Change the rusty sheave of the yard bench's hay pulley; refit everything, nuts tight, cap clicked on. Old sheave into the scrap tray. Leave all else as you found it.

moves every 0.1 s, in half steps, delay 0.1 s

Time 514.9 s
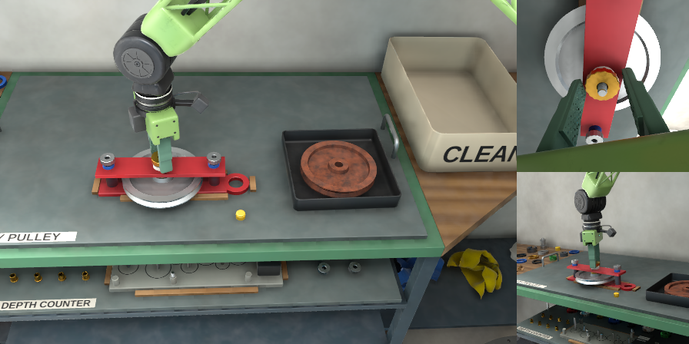C543 R462675440500600500556500417046e545535420

R500500500500418500500
R500500500500418500500
R500500500500418500500
R500500500500418500500
R500500500500418500500
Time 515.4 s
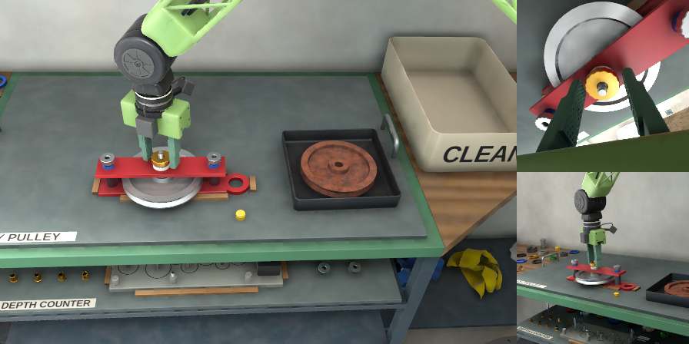C543 R462675440500600500598500480046e545535419

R500500500500416500500
R500500500500416500500
R500500500500418500500
R500500500500418500500
R500500500500418500500
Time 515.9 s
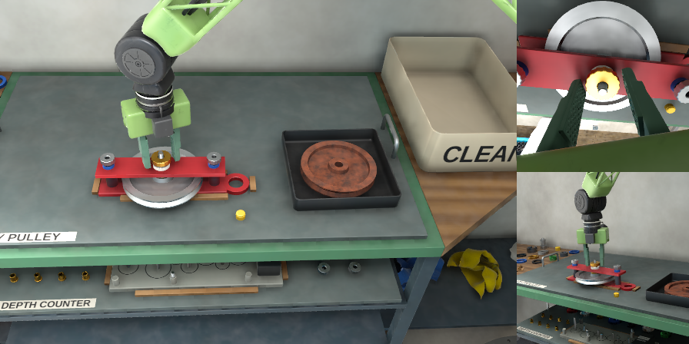C543 R462675440500600500584500555046e545534419

R500500500500418500500
R500500500500418500500
R500500500500418500500
R500500500500418500500
R500500500500418500500
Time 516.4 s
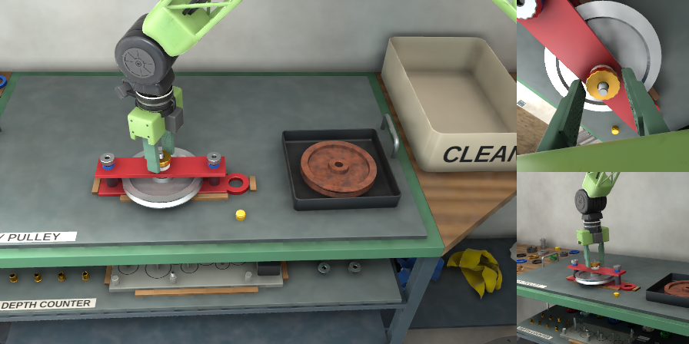C543 R462675440499600500522500598046e545534420

R500500500500418500500
R500500500502418499500
R500500500502418499500
R500500500500418500500
R501500502500418500500
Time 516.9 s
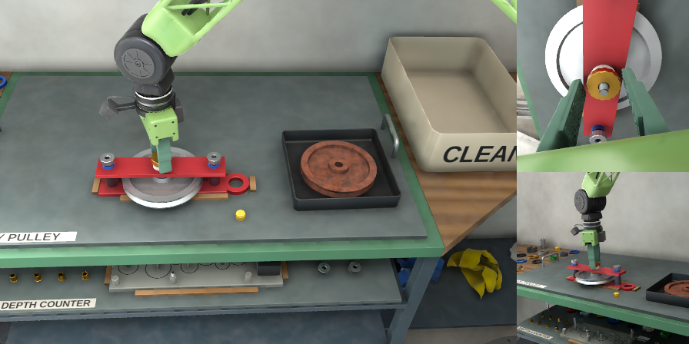C543 R462675440500600500447500585046e545535420

R500500500500418500500
R499500498500416500500
R500500500500416500500
R500500500500418500500
R500500500500418500500
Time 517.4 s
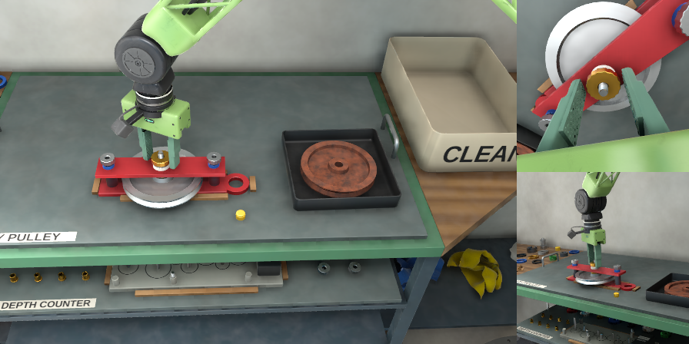C543 R462675440500600500403500524046e545535420

R500500500500418500500
R500500500500418500500
R500502500500418500500
R500502500500418500500
R500500500500418500500
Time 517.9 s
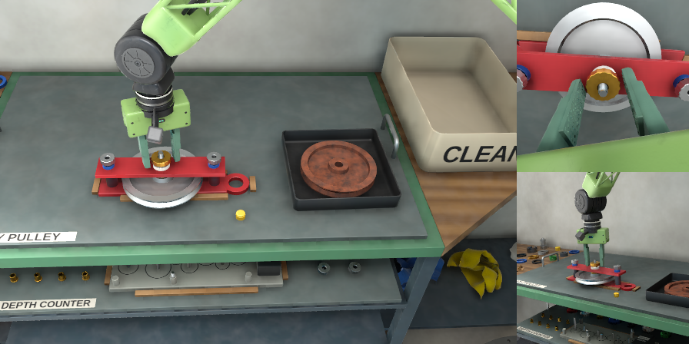C543 R462676440500600500414500449046e545535420

R500498500500418500500
R500500500500436500500
R500500500500468500500
hold
hold
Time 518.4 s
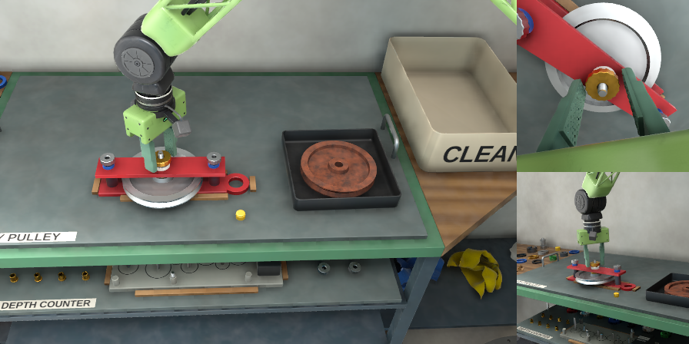C543 R462675440500600500445500417046e545535420

R500500500500502500460
R500500500500502500460
R500500500500500500460
R500500500500500500465
hold
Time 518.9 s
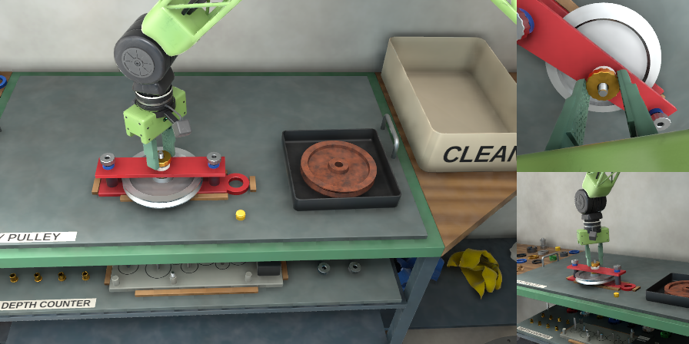C543 R462675440500600500444500417035e545535420

hold
R500500500500518500500
R500500500500550500500
R500500500500574500500
R500500500500582500500
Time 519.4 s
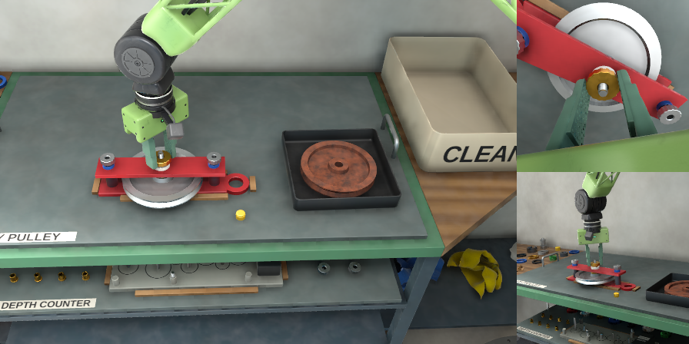C543 R462676440500600500421500439035e545535420

R500500500500584500500
R500500500500582500500
R500500500500582500500
R500500500500582500500
R500500500500582500500
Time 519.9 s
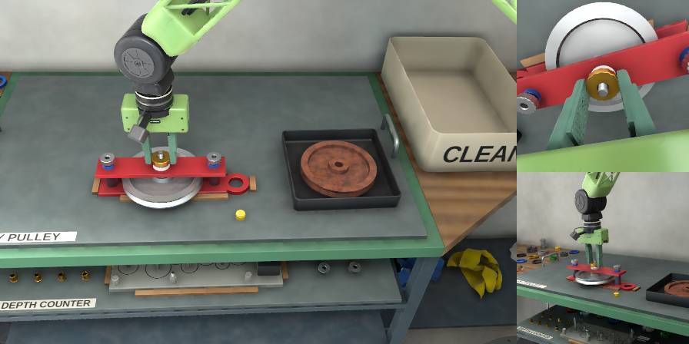C543 R461676440500600500401500512035e545535420

R500500500500584500500
R500500500500584500500
R500500500500582500500
R502500499500582500500
R502500499500582500500
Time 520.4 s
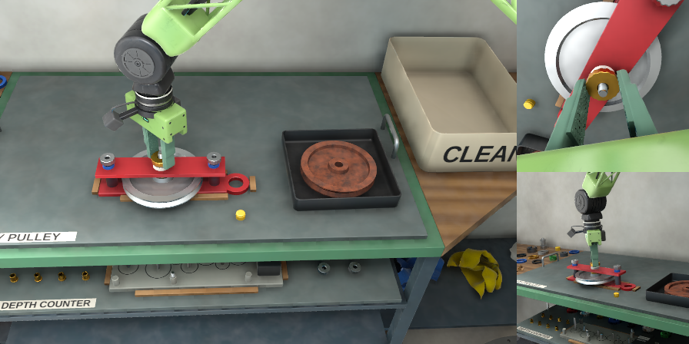C543 R461676440500600500437500578035e545535420

R502500499500582500500
R503500501500582500500
R502500499500584500500
R502500499500584500500
R502500499500582500500
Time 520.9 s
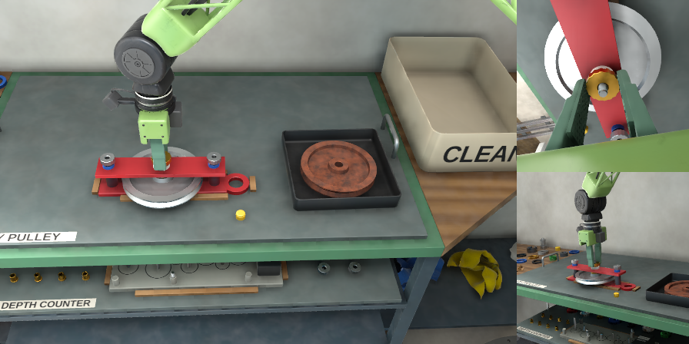C543 R461676440500600500510500599035e545535420

R502500499500582500500
R502500499500582500500
R502500499500582500500
R502500499500582500500
R502500499500584500500
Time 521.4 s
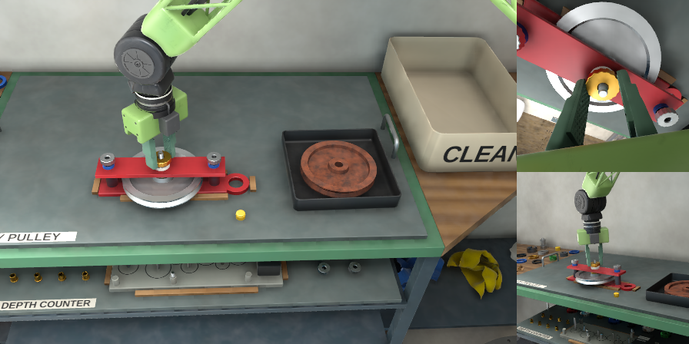C543 R461676440500600500576500565035e545535420

R502500499500584500500
R502500499500584500500
R502500499498584501500
R500500500500490500500
hold
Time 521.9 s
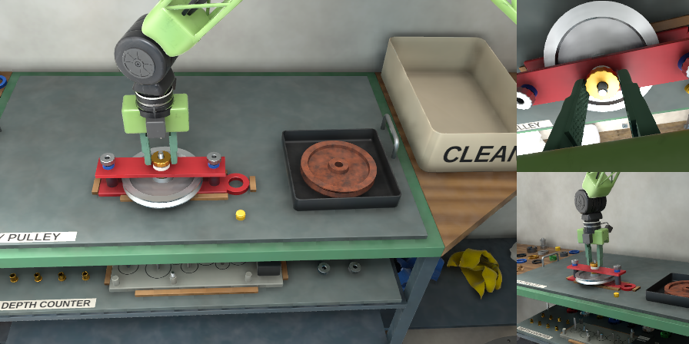C543 R462676440500600500598500518037e545535420

hold
hold
hold
R500500500500516500500
R500500500500530500500
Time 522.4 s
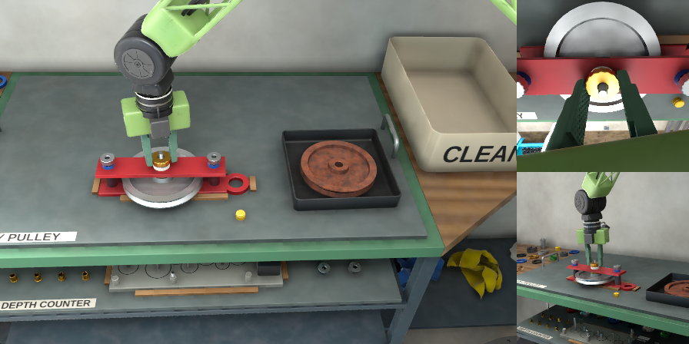C543 R462676440500600500596500528035e545535420

R500500500500536500500
R500500500500530500512
R500500500500520500500
hold
hold
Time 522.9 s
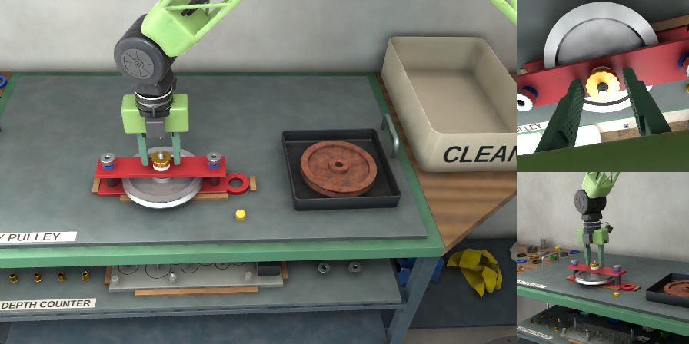C543 R462676440500600500600500508048e545535420

hold
hold
R500486500498492501500
R500470500498482501500
R502456499500478500500
R505452497500478500500
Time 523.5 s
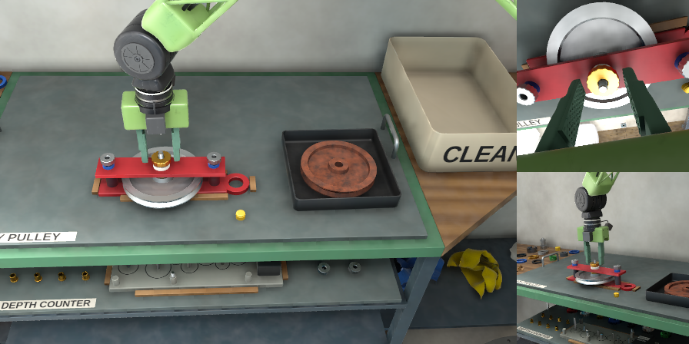C543 R462671440500600500599500516048e547532419

R526454489500476500500
R550462478500474500481
R571476464500474500500
R587492456500474500500
R594512452500472500500
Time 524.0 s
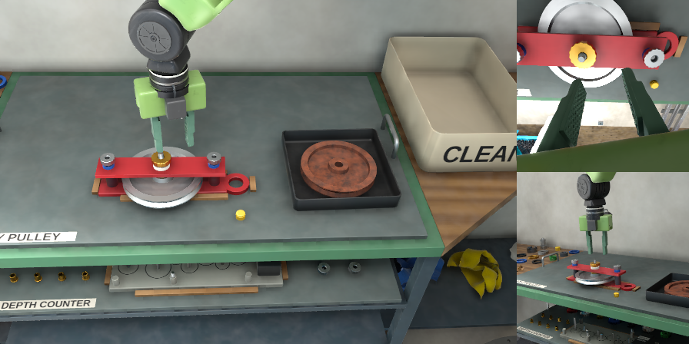C543 R474662434499600500592501539035e557518415

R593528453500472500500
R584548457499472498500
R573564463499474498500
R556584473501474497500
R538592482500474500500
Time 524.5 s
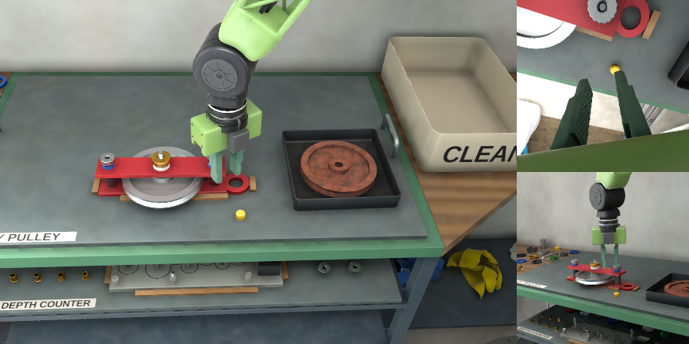C543 R496674423499600500579501561029e559516410

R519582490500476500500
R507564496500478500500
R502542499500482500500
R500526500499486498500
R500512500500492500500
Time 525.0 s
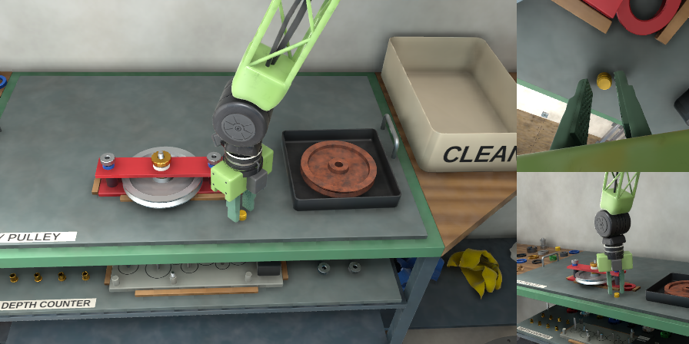C543 R500692421500600500565500576029e551525412

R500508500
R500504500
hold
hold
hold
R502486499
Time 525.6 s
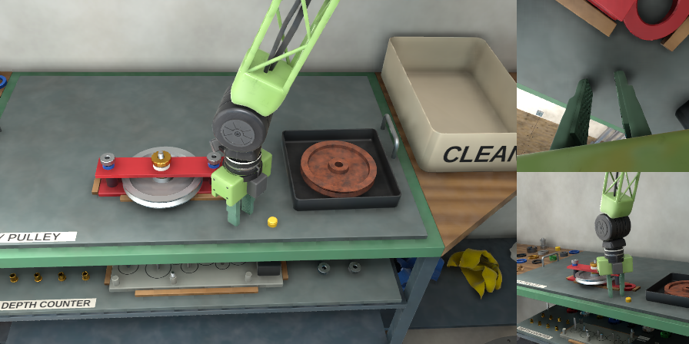C543 R500693421500600500564500577029e550526412

R508472498
R530462493
R552462486
R563478482
R558500485
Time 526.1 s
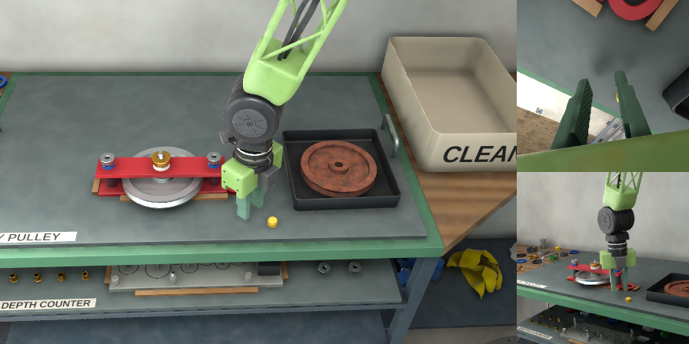C543 R508685419499600500564501577029e557517410

R538522491499498498500
R518532495
R504532500
R500526500
R500514500
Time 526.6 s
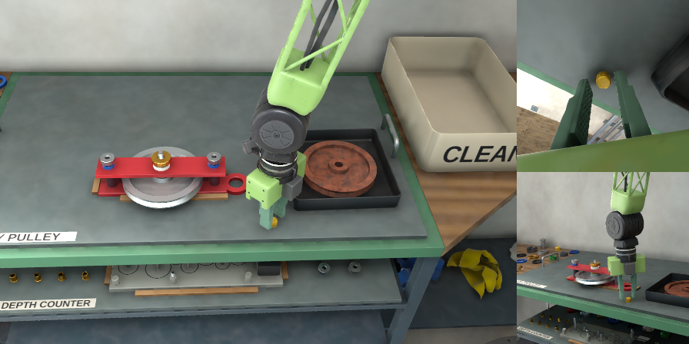C543 R515692417500600499563500578029e554520410

R500508500
hold
hold
hold
R500500500500500500471
hold
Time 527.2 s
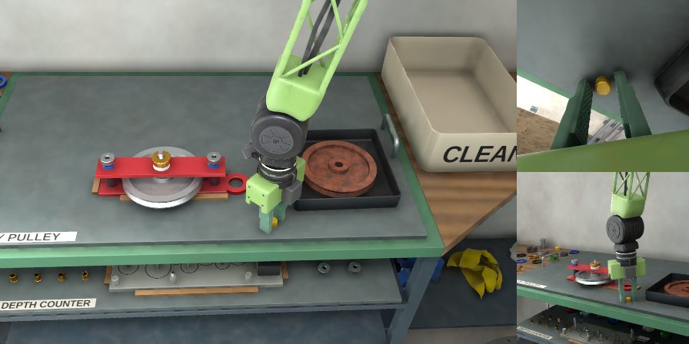C543 R515693417500600499563500578029e554521410

hold
hold
hold
hold
hold
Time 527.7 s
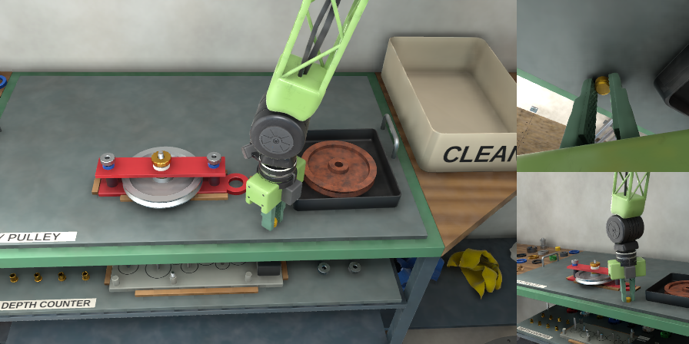C543 R515693417500600499563500578017e554521410

hold
R500486500
R494470501
R478452510
R458442518
R440440528
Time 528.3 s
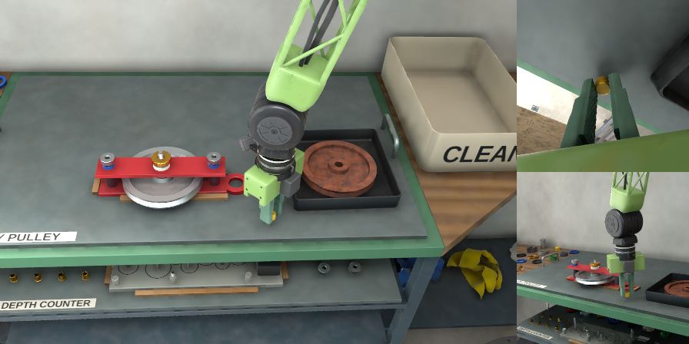C543 R512686418500600499563500578017e558516410

R424442532
R415450536
R412456538
R410464539
R408468540
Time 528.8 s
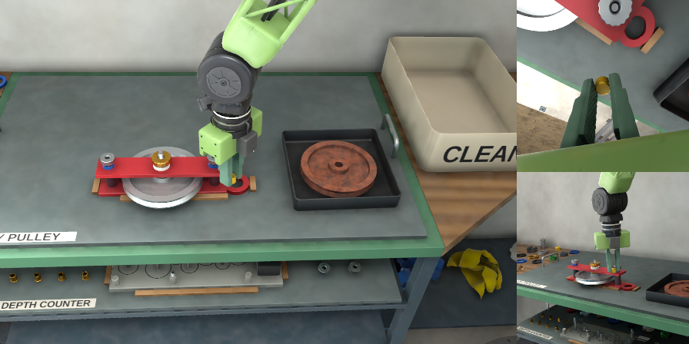C543 R490671428500600499563500578017e558517414

R408474540
R408480540
R415490536
R428502531
R452512521
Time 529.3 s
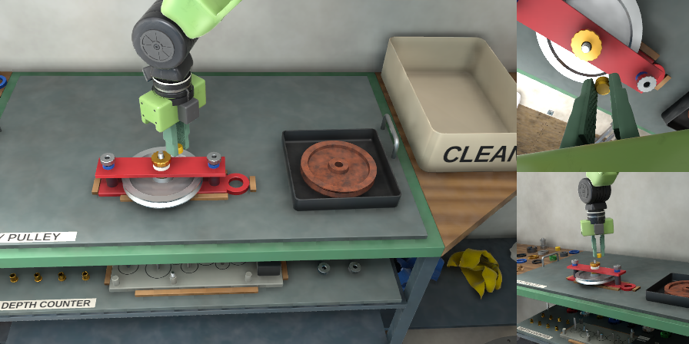C543 R466666438501600499563500578017e550528418

R476518510
R492510502
hold
R500500500
hold
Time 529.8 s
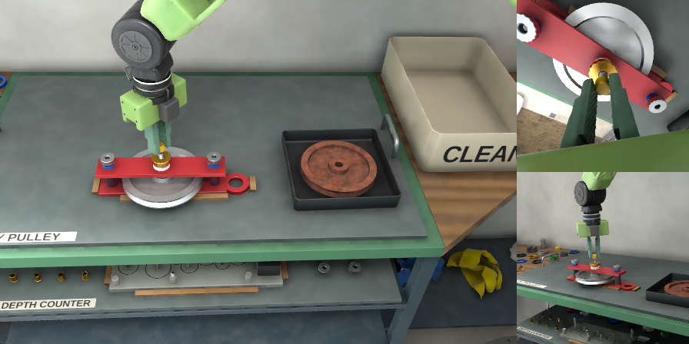C543 R461669440500600499563500578017e548531419

R500502500
R500502500
R498504501502500499500
R498506501
R500508500
R500510500
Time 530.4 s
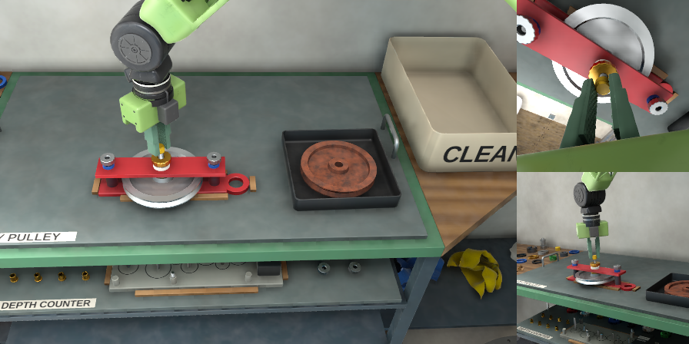C543 R461670440500600500563500578017e547532419

R500510500
R500510500
R500508500
R500506500
hold
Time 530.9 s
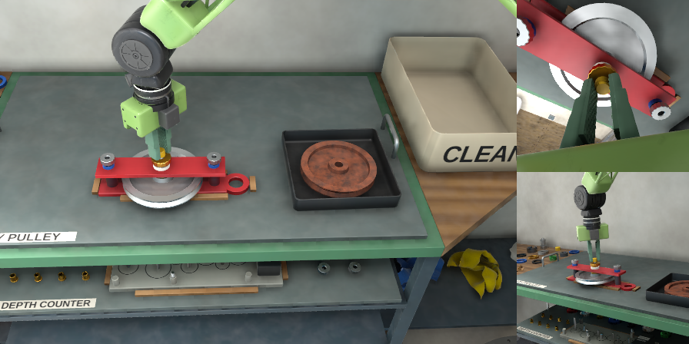C543 R461672440500600500563500578017e546533419

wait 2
R500506500
R500512500
R500516500
R500520500
R500524500
R500526500500500500500
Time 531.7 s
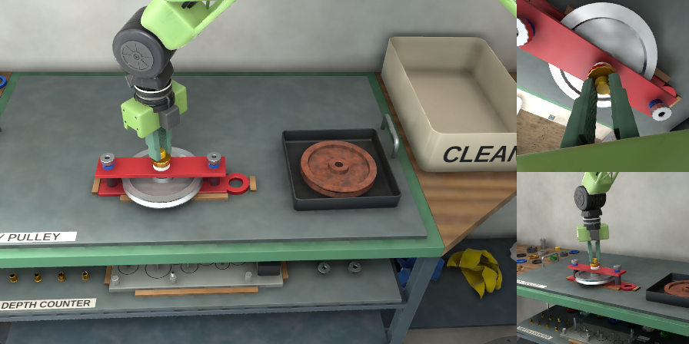C543 R461673440500600500563500578017e546533419

hold
hold
R500516500
R500508500
R500502500
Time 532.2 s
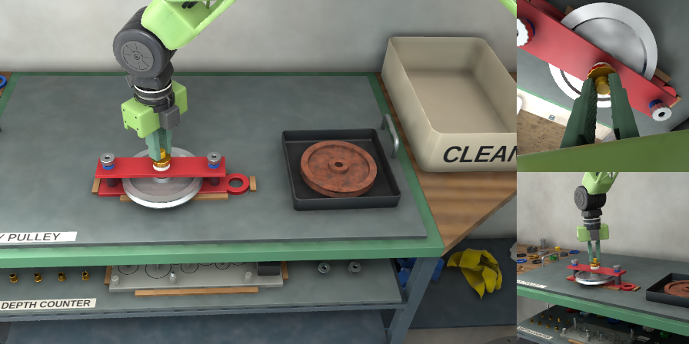C543 R461673440500600500563500578017e546533419

R500498500
hold
hold
hold
R500500500500500500515
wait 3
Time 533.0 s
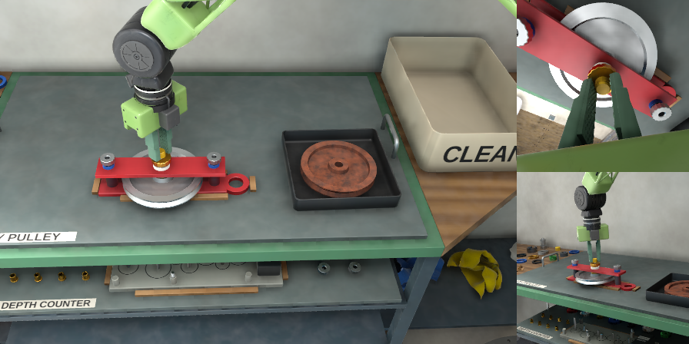C543 R461672440500600500563500578030e546533419

R500500500
R500492500
R500480500
R500462500
R500448500
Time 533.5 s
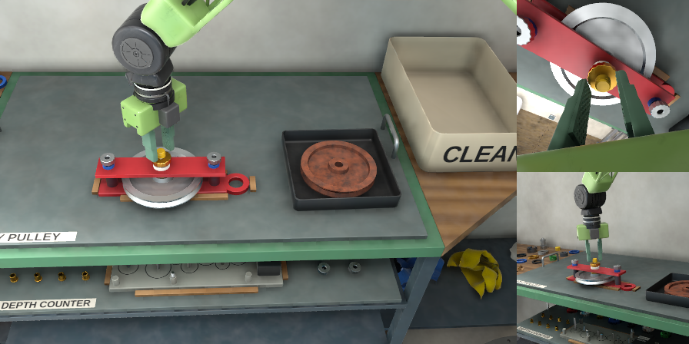C543 R461669440500600500563500578032e548531419

R500438500
R500434500
R500440500
R500452500
R500468500
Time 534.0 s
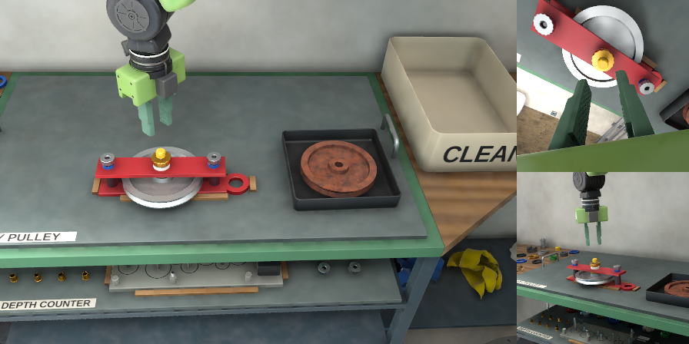C543 R461653440500600500563500578032e554523418

R500480500
R500492500
hold
hold
hold
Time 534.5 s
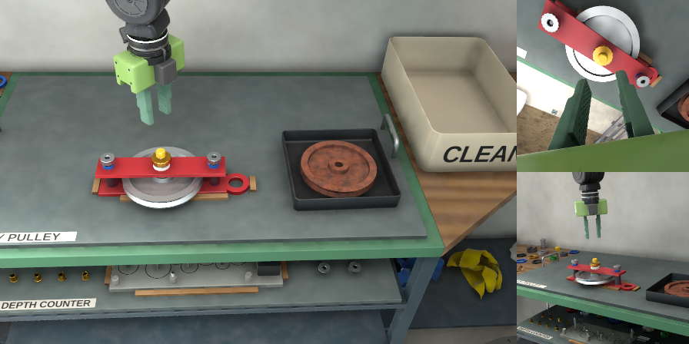C543 R461650440500600500563500578032e555522417

hold
hold
hold
hold
hold
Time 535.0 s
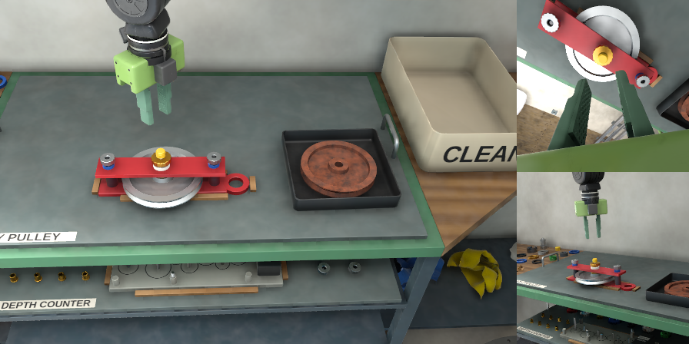C543 R461650440500600500563500578032e555522417

done
